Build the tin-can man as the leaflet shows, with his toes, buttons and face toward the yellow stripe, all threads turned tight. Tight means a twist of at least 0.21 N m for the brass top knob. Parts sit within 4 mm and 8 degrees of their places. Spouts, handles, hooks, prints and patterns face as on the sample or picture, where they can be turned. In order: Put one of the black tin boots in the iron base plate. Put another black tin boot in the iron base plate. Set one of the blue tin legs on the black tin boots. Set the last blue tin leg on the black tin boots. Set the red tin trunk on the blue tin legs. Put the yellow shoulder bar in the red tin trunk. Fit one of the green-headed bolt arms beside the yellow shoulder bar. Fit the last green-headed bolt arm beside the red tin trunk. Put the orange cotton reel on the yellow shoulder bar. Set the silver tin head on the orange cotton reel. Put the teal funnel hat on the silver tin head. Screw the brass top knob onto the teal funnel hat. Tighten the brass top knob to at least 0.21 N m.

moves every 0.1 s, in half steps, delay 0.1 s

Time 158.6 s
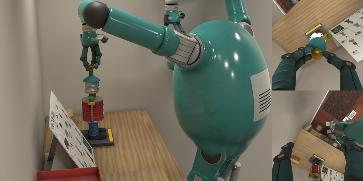C516 R544591784500600500569500428126t500425646i512574647m488574647e614521805 L454604711500600500458500409026t500522645i512480646m488479646e469542638

Lt500501500i500501500m500500501
Lt500491497i500507497m500506498
L500500500500500500500t500483493i500514495m500513495
Lt500477490i500517493m500518493
Li500517493m500517493
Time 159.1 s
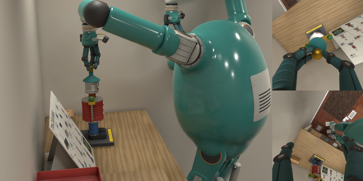C516 R544591784500600500569500428126t500425646i512574647m488574647e614521805 L454604711500600500462500407021t500520644i512483646m488481646e469542638

L500500500500524500500t500478490i500518493m500519492
L498500501500570500500t500479491
L498500501500602500500m500519493
L498498501500612500500
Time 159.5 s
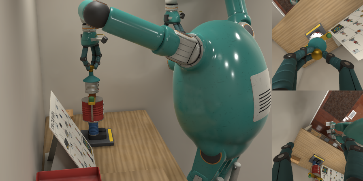C516 R544591784500600500569500428126t500425646i512574647m488574647e614521805 L454604711500600500434500425019t500519644i512483646m488481646e468543638

L500500500500612500500e497506499
L501500502501614502500
L501500502501614502500
L501500502498614501500i500516494m500518493
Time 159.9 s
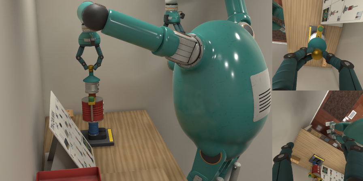C516 R544591784500600500569500428126t500425646i512574647m488574647e614521805 L454604711500600500401500489019t500519644i512484646m488481646e467544637

L501500502498614501500e497506502
L501500502500614500500
L503500501500614500500
L502500499498612501500
